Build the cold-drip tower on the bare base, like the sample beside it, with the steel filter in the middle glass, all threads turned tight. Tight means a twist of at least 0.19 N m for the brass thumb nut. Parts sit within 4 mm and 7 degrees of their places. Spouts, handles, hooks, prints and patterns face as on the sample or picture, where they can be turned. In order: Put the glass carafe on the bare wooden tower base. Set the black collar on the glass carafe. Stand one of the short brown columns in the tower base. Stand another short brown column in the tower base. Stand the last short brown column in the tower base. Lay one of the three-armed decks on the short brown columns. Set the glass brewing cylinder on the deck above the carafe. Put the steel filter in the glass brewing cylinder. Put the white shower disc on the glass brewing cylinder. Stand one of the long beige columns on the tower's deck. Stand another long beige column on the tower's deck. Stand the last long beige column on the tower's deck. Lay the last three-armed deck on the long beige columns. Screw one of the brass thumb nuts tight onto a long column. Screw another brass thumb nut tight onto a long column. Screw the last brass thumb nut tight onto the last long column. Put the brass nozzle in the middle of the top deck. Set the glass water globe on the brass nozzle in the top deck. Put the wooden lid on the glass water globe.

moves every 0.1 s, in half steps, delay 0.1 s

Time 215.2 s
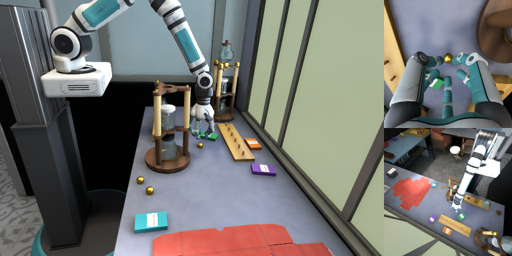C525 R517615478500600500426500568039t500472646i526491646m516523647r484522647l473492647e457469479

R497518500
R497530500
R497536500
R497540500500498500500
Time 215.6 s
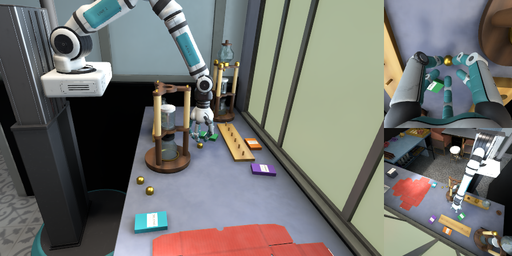C525 R516621478500600500426500568039t500472646i526491646m516523647r484522647l473492647e460473479

R499538501
R500530500
R499520499
R497508497
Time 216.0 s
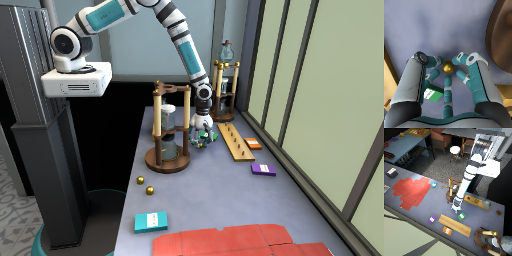C525 R516628478500600500426500567039t500472646i526491646m516523647r484522647l473492647e463478479

hold
hold
hold
R500502500t500501500i499500500m499498499r502498499l503501499
Rt500504500i496501500m497495499r504495499l506502499
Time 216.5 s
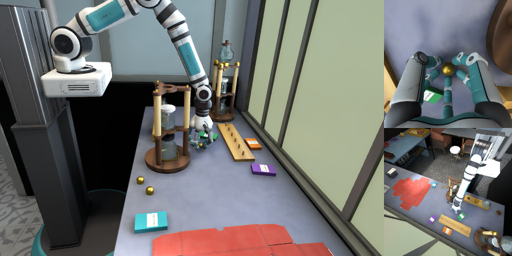C525 R516628478500600500426500567039t500472646i526491646m516523647r484522647l473492647e463478479

R497502500m497495500
Rt500504500i496502500r503496500l505501500
Rt500505500i496502500m498496500r502496500l504501500
Ri496502500m497496500r502496500l504501500
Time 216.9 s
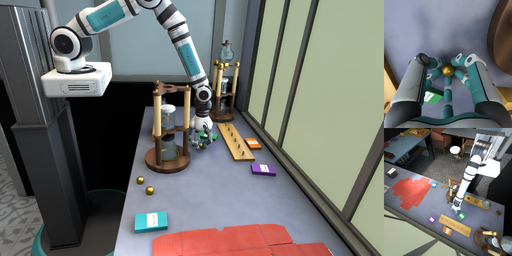C525 R516629478500600500426500567030t500476646i523492646m513519647r487518646l479493646e463479479

Rt500505500i496501500m497496500r503496500l504501500
Rt500503500i495501500m499500500r503496500l499500500
Rt500502499i497501498m498497498r502498498l503501498
Rt500506496i492503495m494492495r505493495l509503495
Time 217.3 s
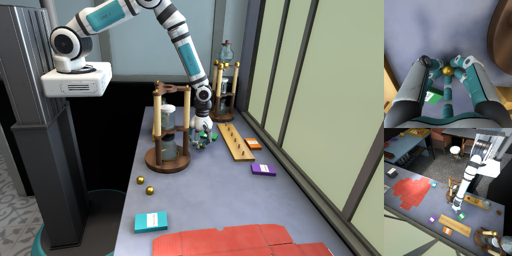C525 R516629478500600500426500567024t500480647i520494647m512517647r489515647l480494647e463479479

R500498500t500510495i487504492m491487492r508488492l515505492
R500482500t500511494i486504492m490487491r509487491l515505491
R499464499t500510495r509488492l514505492
R499440499
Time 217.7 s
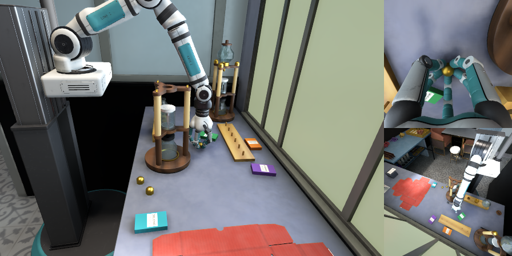C525 R517627478500600500426500567021t500481646i519494646m511515646r489514646l482494646e462476479

R499420499m491488492
R499398499l513506493
R496384498
R497374500
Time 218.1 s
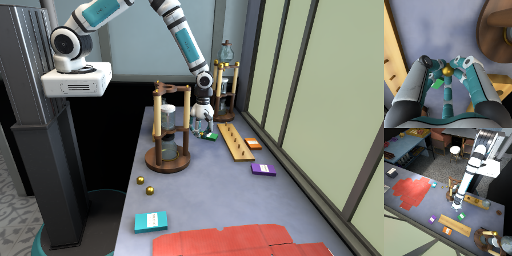C525 R516609478500600500426500567021t500481646i518494646m511515646r490514646l482494646e452463479

R499372499
R499374499500498500500
R496374496500496500500
R491376487500490500500
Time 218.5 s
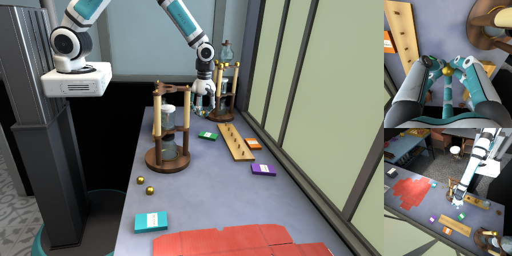C525 R516585478501600500425501567021t500481646i518494646m511515646r490514646l482494646e441453479

R484378474501486501500
R473386455500482503500
R462396440499480501500
R454412428500480500500
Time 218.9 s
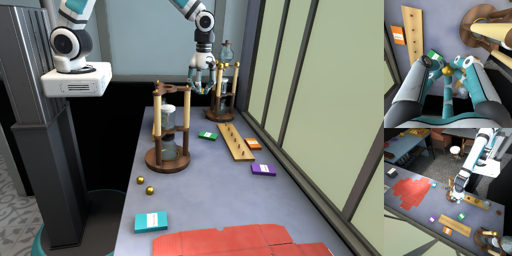C525 R512557471500600500418500557021t500481646i518494646m511515646r490514646l482494646e422442477

R452428422500482500500
R455444430501486501500
R463458441500490503500i487504493r507488492
R474482456499492501500
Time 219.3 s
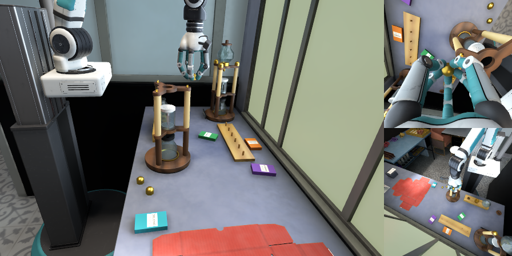C525 R502542457501600501412500547021t500481646i518494646m511515646r490514646l482494646e410438475

R482506471
R489522485500498500500
R495526494
R499516499
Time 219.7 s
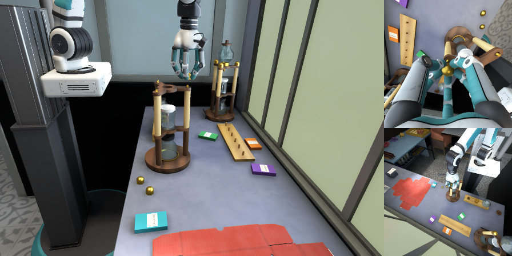C525 R499543451500600500411500545021t500481646i518494646m511515646r489514646l482494646e410438474

hold
hold
hold
R499502499
R497506497
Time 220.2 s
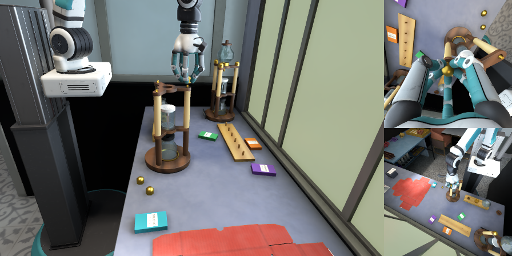C525 R499546451500600500410500545021t500481646i518494646m511515646r489514646l482494646e411438474

R496508498
R497506500
R497506500
R497506500
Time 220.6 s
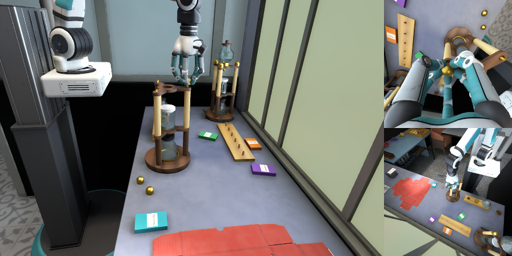C525 R499548451500600500411500545021t500481646i518494646m511515646r489514646l482494646e412438474

R499506499
R499506499
R499504499
hold
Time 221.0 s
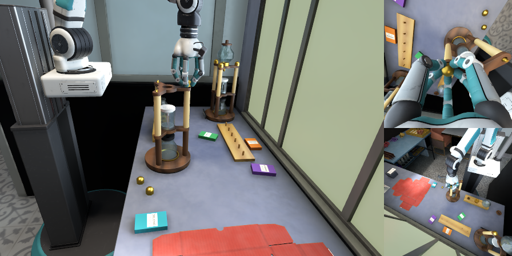C525 R499549451500600500411500545021t500481646i518494646m511515646r489514646l482494646e412438473

hold
R497504500500542500500t500513493i483505491m489484489r510485490l517509490
R497504500500586500500t500514492i482505490m489483488r511484489l518509489
R499502499500606500500
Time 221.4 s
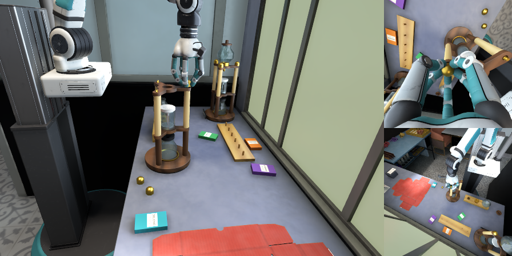C525 R499549451501600500416500554021t500481646i518494646m511515646r489514646l482494646e412438474

R499502499501608501500m488483488
R499502499501610501500
R497502500500610500500
R497502500500608500500
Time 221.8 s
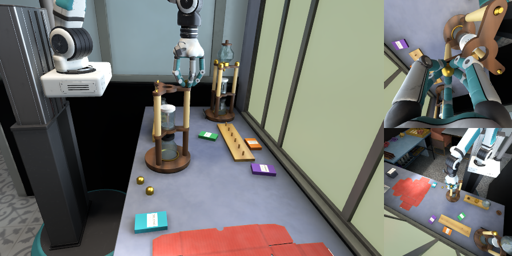C525 R500549451500600500488500599021t500481646i518494645m511515646r490514646l482495646e412438474

R497502497501608501500
R497502497501608501500
R497502500500608500500
R497502500500608500500r509483489
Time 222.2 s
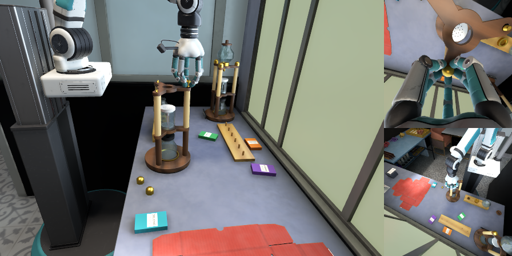C525 R500549451500600500554500584021t500481646i518494646m511515646r490514646l482495646e413438473

R497502497500608500500
R497502497501610501500
R496502498501610499500
R496502498501608499500
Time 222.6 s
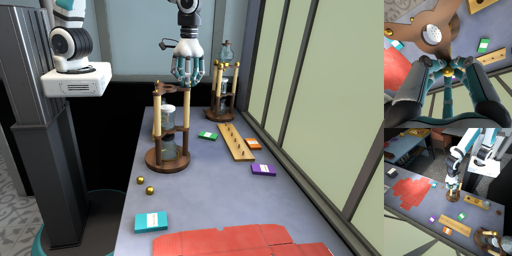C525 R500549451500600500599500511021t500481646i518494646m511515646r490514646l482495646e412438473

R496502498500608500500
R499502499501608501500
R497502497501608501500
R496502498500608500500
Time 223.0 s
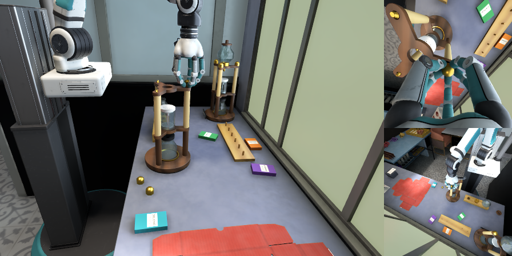C525 R499549451500600500584500446021t500481646i518494646m511515646r490514646l482495646e413438473

R496502498500608500500
R496502498501610499500
R496502498501610499500
R497502500500608500500
